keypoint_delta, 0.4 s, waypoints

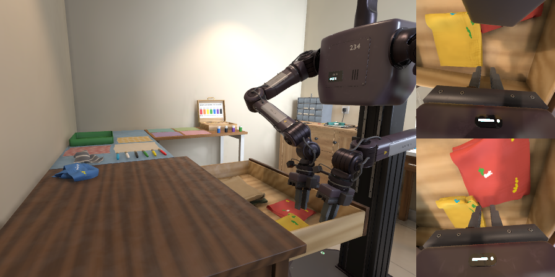R 346 395 808, -12 98 -17, 91 18 38, 20. L 391 396 708, -20 98 4, 91 17 38, 20. Base. Camera 451, 0 17 99, 100 0 0

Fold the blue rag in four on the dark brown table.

R451387519454476482450493480 L474389471449493487454477488 B500500500
